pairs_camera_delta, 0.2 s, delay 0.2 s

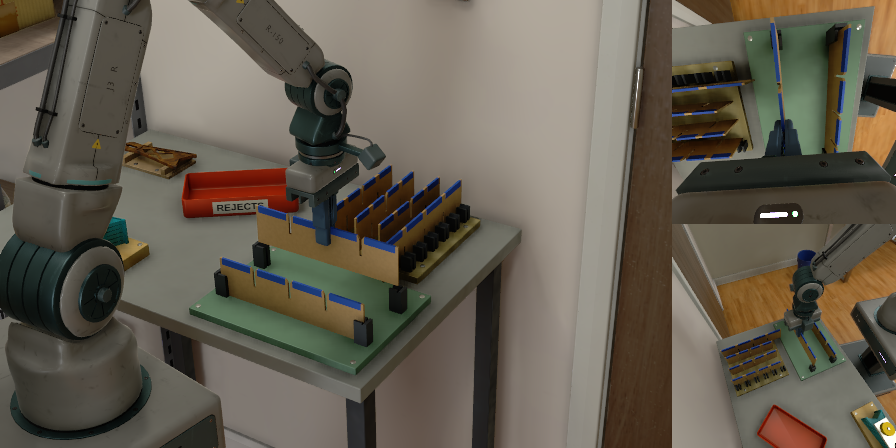R -14 14 1571, 4 87 49, -55 42 -72, 2. Base. Camera 869, -4 -87 -49

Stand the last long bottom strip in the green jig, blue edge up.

position x=+2 y=+29 z=+16 rotation rx=+0.1 ry=-0.2 rz=-0.4 grip=-2 | base forward=+0 left=+0 turn_left=+0.0
